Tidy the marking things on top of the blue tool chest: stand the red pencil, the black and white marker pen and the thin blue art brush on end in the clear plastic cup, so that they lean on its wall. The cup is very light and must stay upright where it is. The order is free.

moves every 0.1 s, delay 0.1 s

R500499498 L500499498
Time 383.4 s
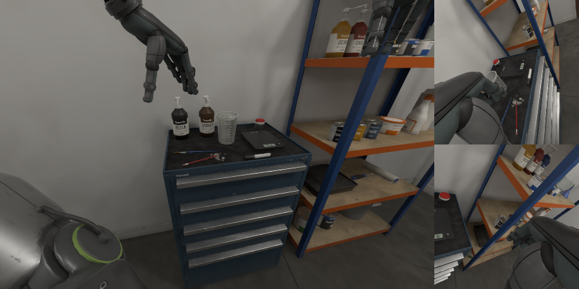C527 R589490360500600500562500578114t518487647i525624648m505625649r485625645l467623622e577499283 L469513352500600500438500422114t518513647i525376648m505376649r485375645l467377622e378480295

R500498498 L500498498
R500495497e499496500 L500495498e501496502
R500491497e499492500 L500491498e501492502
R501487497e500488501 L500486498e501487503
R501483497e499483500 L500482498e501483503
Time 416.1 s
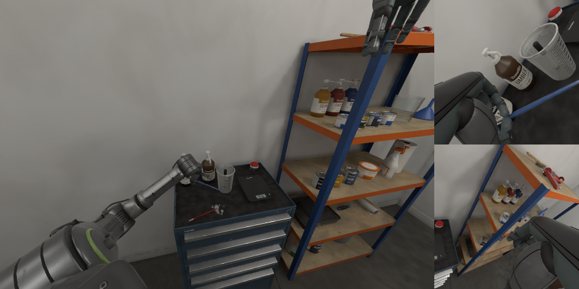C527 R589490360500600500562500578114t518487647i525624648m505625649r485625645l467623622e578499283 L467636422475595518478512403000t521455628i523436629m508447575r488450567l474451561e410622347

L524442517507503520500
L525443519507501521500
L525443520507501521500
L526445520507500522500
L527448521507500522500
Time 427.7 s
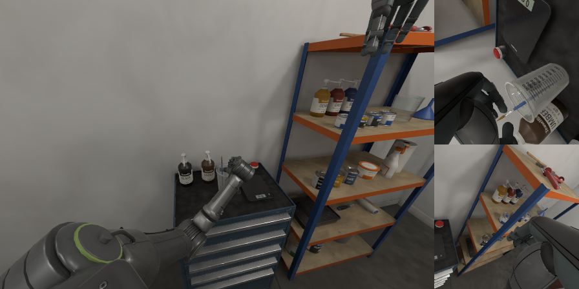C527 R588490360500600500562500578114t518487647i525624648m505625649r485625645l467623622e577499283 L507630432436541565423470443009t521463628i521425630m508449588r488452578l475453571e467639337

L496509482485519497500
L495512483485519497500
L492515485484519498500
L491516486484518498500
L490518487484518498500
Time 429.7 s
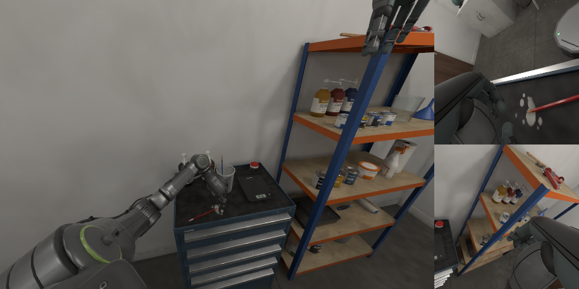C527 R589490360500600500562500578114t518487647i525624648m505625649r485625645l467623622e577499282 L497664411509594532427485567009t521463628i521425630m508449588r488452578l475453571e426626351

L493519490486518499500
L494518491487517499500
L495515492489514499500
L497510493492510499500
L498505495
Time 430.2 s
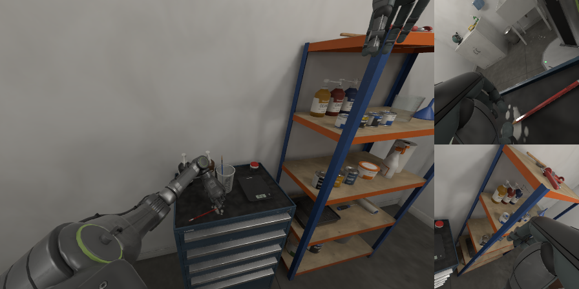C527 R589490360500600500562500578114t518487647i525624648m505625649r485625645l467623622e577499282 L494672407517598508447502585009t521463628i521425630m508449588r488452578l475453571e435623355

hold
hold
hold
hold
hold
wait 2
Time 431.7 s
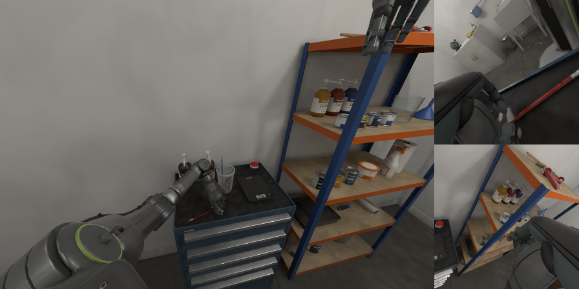C527 R589490360500600500562500578114t518487647i525624648m505625649r485625645l467623622e577499282 L495678406517598506450503586009t521463628i521425630m508449588r488452578l475453571e439624354

L500511498
L500506498
hold
hold
hold
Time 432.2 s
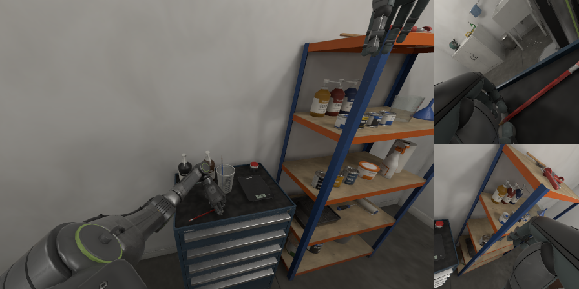C527 R589490360500600500562500578114t518487647i525624648m505625649r485625645l467623622e577499283 L495681406517598506450503586009t520464627i521426629m508449588r488452578l475453571e440625354

Lt500499501i499499501
hold
Lt500497501i500503501
Lt500496500i500504500
Li500505500
Lt500497500i500504500
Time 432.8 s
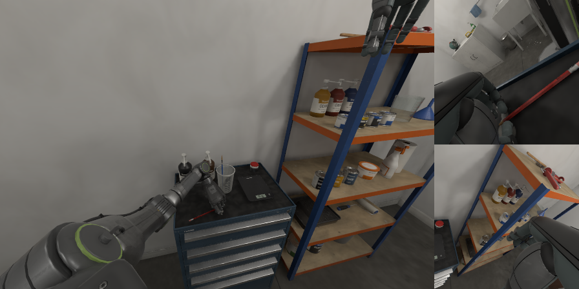C527 R589490360500600500562500578114t518487647i525624648m505625649r485625645l467623622e577499283 L495681406517598506450503586004t520460628i521428629m508449588r488452578l475453571e440625354

Li500504501
Lt500498501i500504501
Lt500497501i500504501
Lt500496500i500504501
Lt500496500i500504501
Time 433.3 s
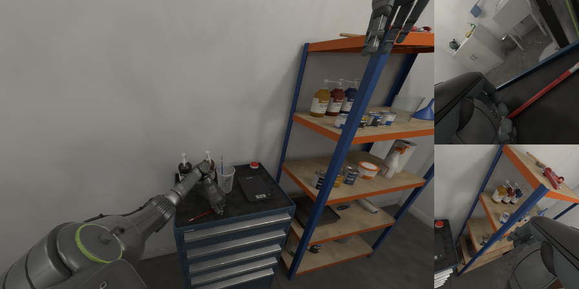C527 R589490360500600500562500578114t518487647i525624648m505625649r485625645l467623622e577499283 L495681406517598506450503586000t520456628i522434629m508449588r488452578l475453571e440625354

Lt500501500i500500501
Lt501499499i501502499m500500499r500500499l500500499
Lt501496497i501504497m500500496r500500497l500500497
Lr500500496
Lt500495498m500500496r500500496l501500497
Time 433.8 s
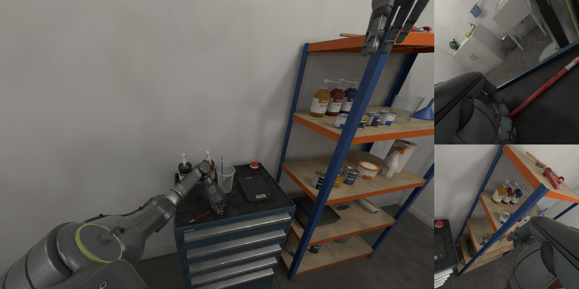C527 R589490360500600500562500578114t518487647i525624648m505625649r485625645l467623622e577499283 L495681406517598506450503586000t521455628i523435629m508449587r488452577l475453570e440625354

L499496498i501505498m500500496r500500497l501499497
L498487498m500500496r500500497l501499497
L494476498503498499500m500500496r500499497l500499497
L486464497506494497500t500497498i500504498m500500496r500499497l500500497
L477458494510491495500t500497499i500503499r500499497l500500497
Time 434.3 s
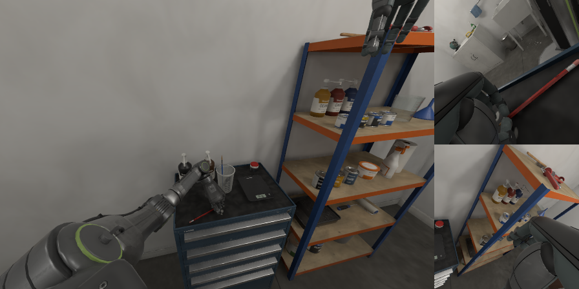C527 R589490360500600500562500578114t518487647i525624648m505625649r485625645l467623622e577499282 L494677406517598508449502586000t521455628i523435629m508448579r489452571l475452564e433624353

L470455492513488493500m500499498l500499498
L468454492515486493500t501496498i501504498m500499498r499499498
L469454494515485493500t501495498m500499498l500499499
L475454497515484493500i501505497m500499498r499498499l500499499
L482454502515483493500i501506497r500498499
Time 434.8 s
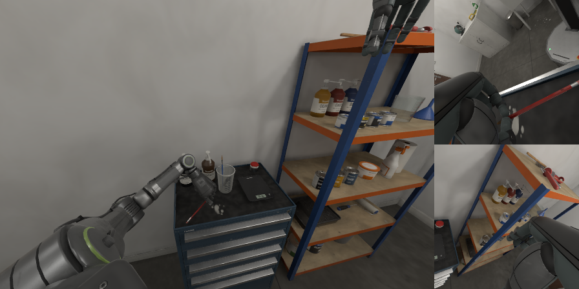C527 R589489359500600500562500578114t518487647i525624648m505625649r485625645l467623622e578499283 L483660405521593529435492575000t521454627i523436629m508447576r488451568l474451562e408620348

L491454508515483494500
L499454514514482495500t501495498r500499499
L507454519514481497500
L514455523513481498500
L519456527513480498500
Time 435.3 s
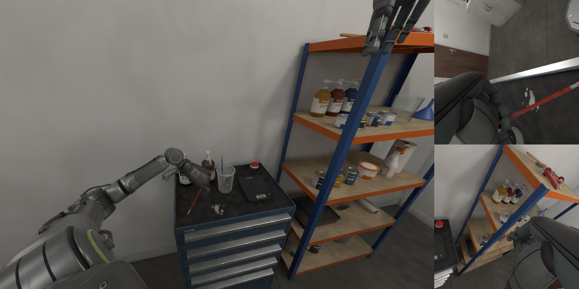C527 R589490360500600500562500578114t518487647i525624648m505625649r485625645l467623622e578499283 L480638412515582555415482550000t521454628i523436630m508447575r488449567l474450561e390606347

L521457529513480499500
L522457529513480499500
L522456529513480499500
L523457529513480499500
L522458529513479499500
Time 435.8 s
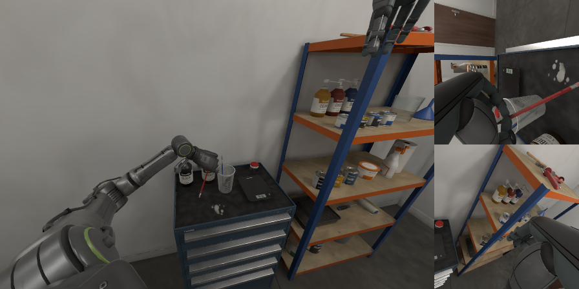C527 R589490360500600500562500578114t518487647i525624648m505625649r485625645l467623622e578499282 L488620426498571571404478519000t521454628i523436630m508447575r488449567l474450561e403607355

L522460528513479499500
L520464526513480499500
L519469523513480500500
L516474520514480500500
L514479517515480500500
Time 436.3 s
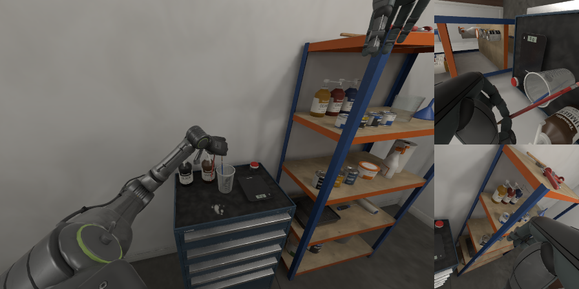C527 R589490360500600500562500578114t518487647i525624648m505625649r485625645l467623622e577499282 L494605438479559578403479489000t521454628i523436630m508447575r488449567l474450561e421611360

L512485514515481500500
L510491512515481501500
L509496509516482501500
L507500507516482501500
L506502506516482501500
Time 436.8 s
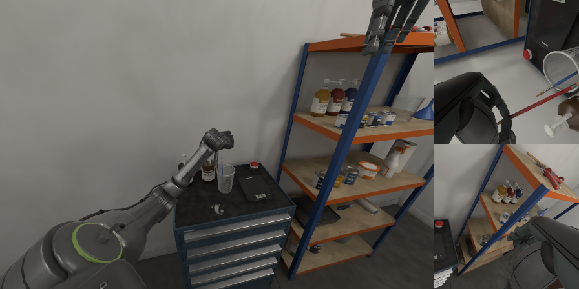C527 R589490360500600500562500578114t518487647i525624648m505625649r485625645l467623622e577499282 L498598445456543579410486458000t521454628i523436630m508447575r488449567l474450561e442619358

L506503506516482501500
L505503505515483502500
L505503504513486502500
L504502503510489501500
L503502501507493501500
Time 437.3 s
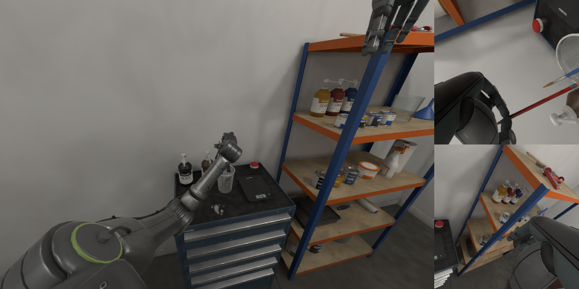C527 R588490360500600500562500578114t518487647i525624648m505625649r485625645l467623622e577499282 L499598448437526573424497435000t521454628i523436630m508447575r488449567l474450561e459628351

L501501499504496501500t500496498i501505497
L501500498t500498499i501503498
Li500503498m500500502r500501501l501501501
Lm500501503r500501502l501501502
Lm500501504r500501503
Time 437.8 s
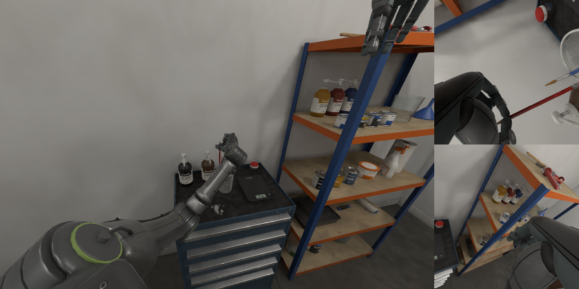C527 R588490360500600500562500578114t518487647i525624648m505625649r485625645l467623622e577499283 L500599449432521570428501430000t521454628i522436629m508447576r488449567l474451561e463630348

Ll500501502
L501499498499501499500
L501500497497503498500
L502500497495505496500
L502501497493507495500
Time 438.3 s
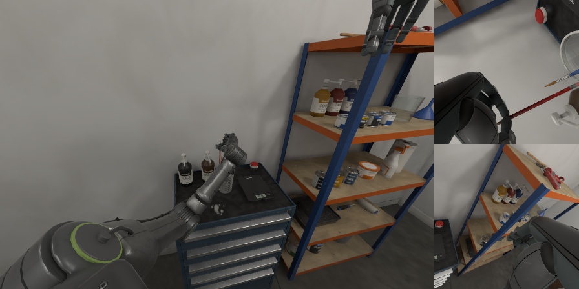C527 R588490360500600500562500578114t518487647i525624648m505625649r485625645l467623622e577499282 L500599449433523571427500432000t521454628i522436629m508448579r488450570l474452564e462629349

L503501497493508494500
L503504496492508494500
L503515497494507495500t500498500r500500501
L502527497495505496500
L501537498l501500500
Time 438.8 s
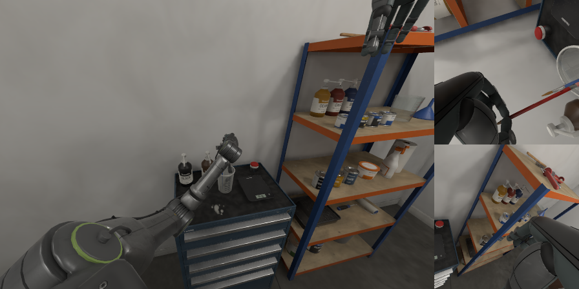C527 R588490360500600500562500578114t518487647i525624648m505625649r485625645l467623622e577499283 L502604448444535575420500440000t521455628i522436629m508448579r488450570l474452564e456629351

L501541498
L501543498
L500544498
L500543498
L500543498
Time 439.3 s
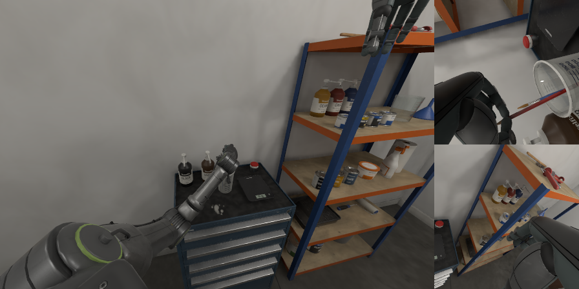C527 R588490360500600500562500578114t518487647i525624648m505625649r485625645l467623622e577499283 L502622449445537575419500441000t521454628i522436629m508448579r488450571l475452564e454637342

L501539498
L500534498
L500526498
L500518498
L500510498
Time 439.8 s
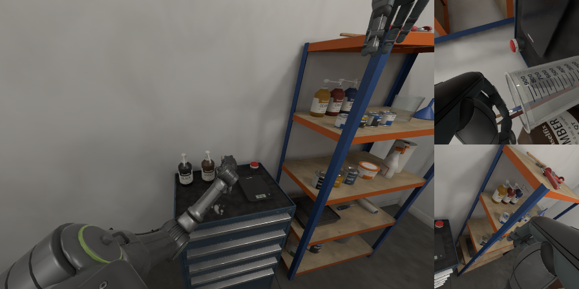C527 R588490360500600500562500578114t518487647i525624648m505625649r485625645l467623622e577499283 L502638448445537575419500441000t521454628i522436629m508448579r488450571l475452564e454642337

hold
L500500498
hold
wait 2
Lt500499500i501502499
Lt500499500i500501500
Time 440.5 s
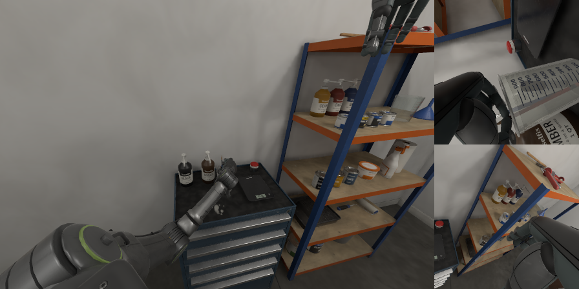C527 R588490360500600500562500578114t518487647i525624648m505625649r485625645l467623622e577499283 L502640448445537575419500441000t521454628i522436629m508448579r488450571l475452564e454642336

Lt500501500i500499500
hold
Lt500502500i500499500
Lt500502500i500498500
Lt500505500i499494500m500500501r500500501l500500501
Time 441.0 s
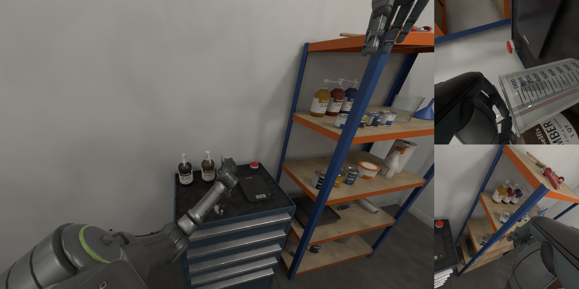C527 R588490360500600500562500578114t518487647i525624648m505625649r485625645l467623622e577499283 L502640448445537575419500441000t521456628i522435630m508448579r488450571l475452564e454642336

Lt500505500i499493500m500501504r500500502l500501502
Lm500502505r500500504
Lm500502505r500500502l500500502
Li500499500m500500503r500500502l500500502
Lm500500503r500500502l500500502
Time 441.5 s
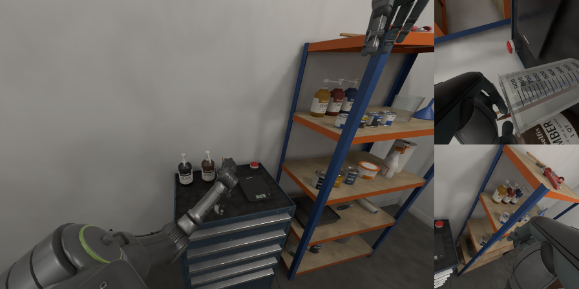C527 R588490360500600500562500578114t518487647i525624648m505625649r485625645l467623622e577499283 L502640448445537575419500441005t521461628i521428630m508450584r488450574l474453566e454642336

Lm499499502l500500502
Lm499499502r500501502l501500502
L501494498
L502488497m500499501r500501501l501500502
L508481493r500501501l500501501
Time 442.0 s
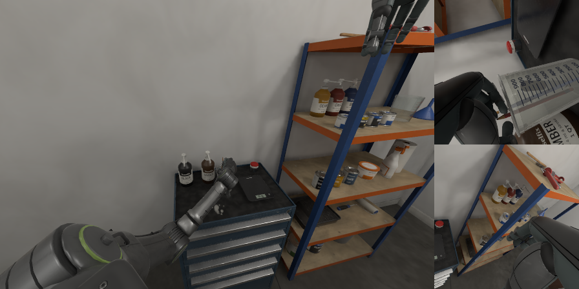C527 R588490360500600500562500578114t518487647i525624648m505625649r485625645l467623622e577499283 L502639448445537575419500441006t521462628i521427630m507449588r488451577l475453569e454642336

L519478486r500501501l500501501
L532475478
L543473471r500500501
L549471467
L548472467
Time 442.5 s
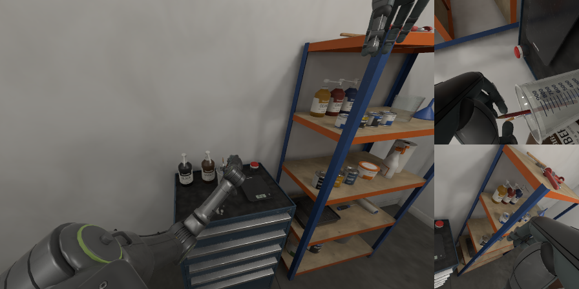C527 R589490360500600500562500578114t518487647i525624648m505625649r485625645l467623622e577499282 L514630441445537575419500441006t521462628i521427630m507448588r489452578l475454571e467642334

L542475471
L533480477
L523485484
L512492490
hold
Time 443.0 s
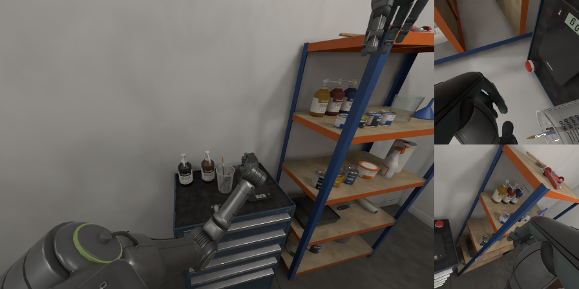C527 R588490360500600500562500578114t518487647i525624648m505625649r485625645l467623622e576499283 L528621431445537575419500441006t521462628i521427630m507448588r489452579l475454571e481640330

hold
hold
L497501500500497498500t500501500i499499500
L494504501499494496500t500505500i499495500
L490508503498490494500t500509501i499492499
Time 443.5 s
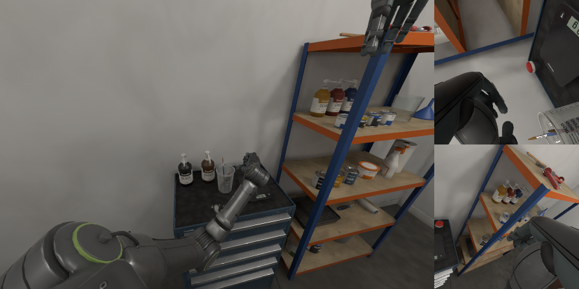C527 R588490360500600500562500578114t518487647i525624648m505625649r485625645l467623622e576499283 L529621431444538574420501440007t521462628i521426630m507448588r489452579l475454571e482640329

L488510504497488493500t499510501i499491500
L487512505496486492500t499506500i499494500
L486512505496486492500
L486512506496486492500t500500499
L485512505496486492500
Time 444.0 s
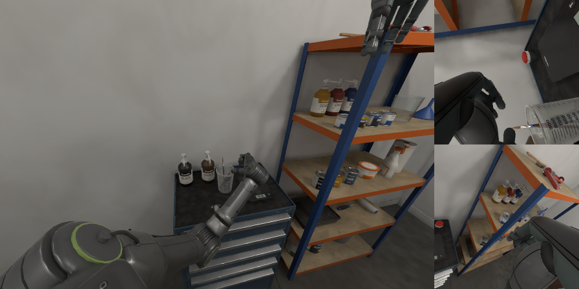C527 R588490360500600500562500578114t518487647i525624648m505625649r485625645l467623622e576499283 L522628433436549559435505424022t520472629i520416630m507448588r489452579l475454571e482638333

L485512505496485492500
L485513505496485492500
L486512505496486492500
L487510505497487492500
L489508504497490494500
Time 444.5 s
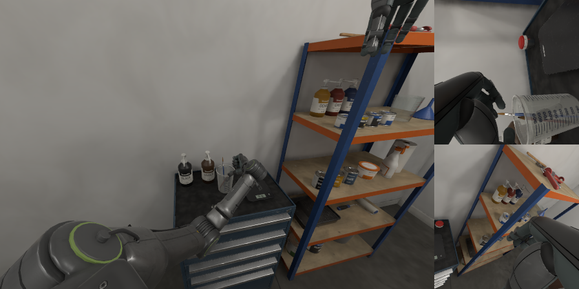C527 R588490360500600500562500578114t518487647i525624648m505625649r485625645l467623622e576499283 L516634435432561541453507412022t520472628i520416630m507448588r489452579l475454571e481634338

L492506502498492495500
L495503500
hold
hold
hold
L500503498
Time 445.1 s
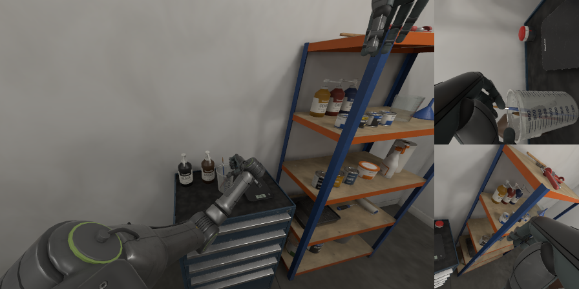C527 R588490360500600500562500578114t518487647i525624648m505625649r485625645l467623622e577499283 L514636436432564535460507409022t520472628i520416630m507448588r489452579l475454571e481633340

L499508498
L499512498
L499511498
L498508497
L497504495
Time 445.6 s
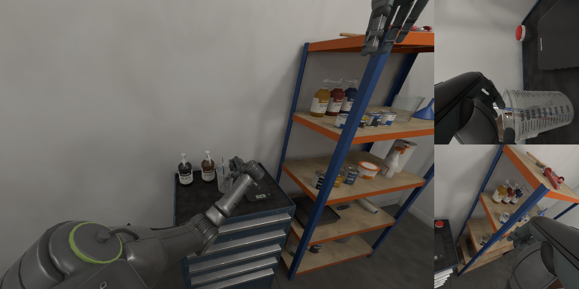C527 R588490360500600500562500578114t518487647i525624648m505625649r485625645l467623622e576499283 L513641436432564535460507409022t520472628i520416630m507448588r489452579l475454571e480634338

L495501494
L494499493
L493498492
L492499491
L492499491
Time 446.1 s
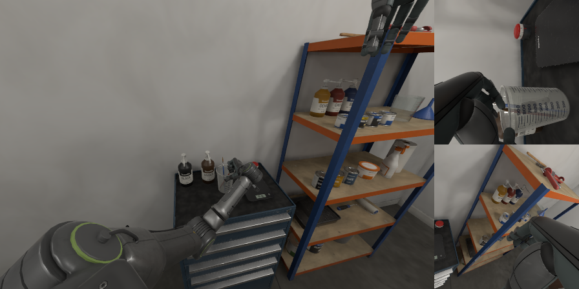C527 R588490360500600500562500578114t518487647i525624648m505625649r485625645l467623622e577499283 L511642434432564535460508409022t520472628i520416630m507448588r489452579l475454571e478636337

L492498492
L495494494
L498491496
L500492498
hold
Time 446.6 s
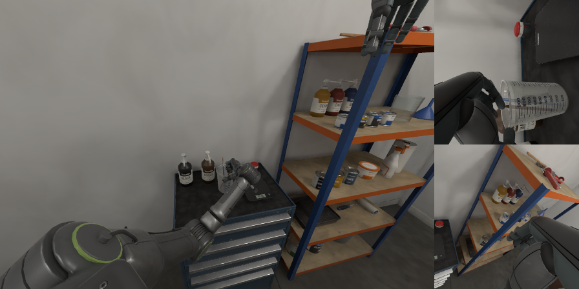C527 R588490360500600500562500578114t518487647i525624648m505625649r485625645l467623622e577499283 L509640432432564535460507409022t520472628i520416630m507448588r489452579l475454571e476637336

hold
hold
L504498499
L508498500
L511499499
L511501498
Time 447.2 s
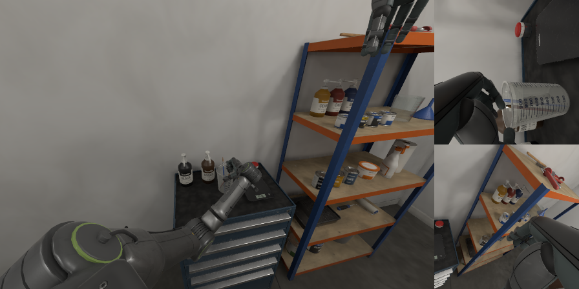C527 R588490360500600500562500578114t518487647i525624648m505625649r485625645l467623622e577499283 L510640433432564535460507409022t520472628i520416630m507448588r489452579l475454571e478636337

L506502496
L501502495
L496501494
L493500493
L492499493
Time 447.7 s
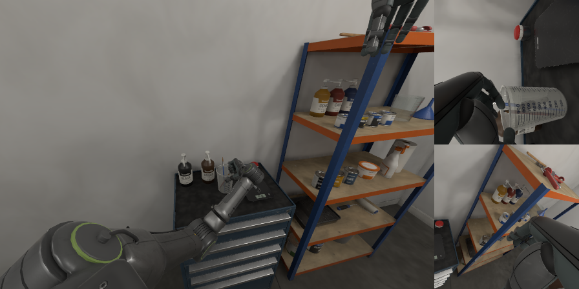C527 R588490360500600500562500578114t518487647i525624648m505625649r485625645l467623622e576499283 L512641432432564535460507409022t520472628i520416630m507448588r489452579l475454571e479637336

L492497494
L494494496
L496491498
L498488500
L500486501
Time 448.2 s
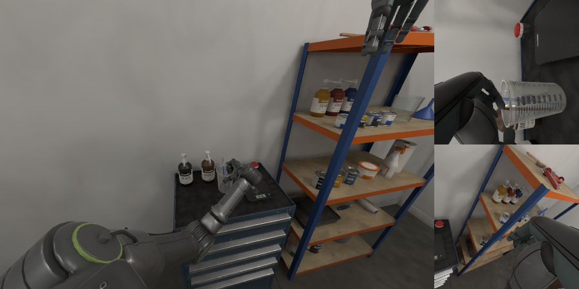C527 R588490360500600500562500578114t518487647i525624648m505625649r485625645l467623622e577499283 L509639430432564535460508409022t520472628i520416630m507448588r489452579l475454571e476638336

hold
L500493499
hold
hold
hold
